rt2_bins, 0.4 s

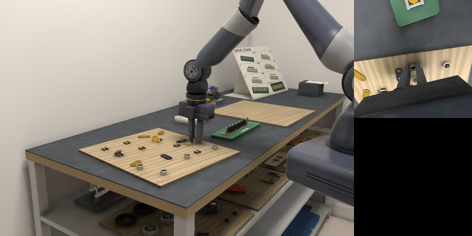R 501 189 25, 1 0 -100, -94 -34 -1, 17. Base. Camera -371 875 381, 79 -56 -25, -57 -82 1

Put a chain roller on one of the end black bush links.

0 132 106 160 128 128 128 254 128 128 128
